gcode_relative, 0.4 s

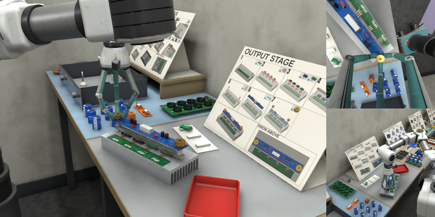R 361 -208 880, -1 1 -100, -55 84 1, 21, tips 0 -18 199, 14 9 199, -15 8 199. Base. Camera -59 -1003 1246, 55 75 -36, 80 -59 0

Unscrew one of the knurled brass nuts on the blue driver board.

G91 G1 X0.4 Y-0.4 Z0.2 A0.0 B0.0 C51.4 S6.6
M100 (thumb) 0.0 1.0 -0.5
M100 (index) -2.7 -1.6 -1.5
M100 (middle) 2.0 -1.4 -0.6
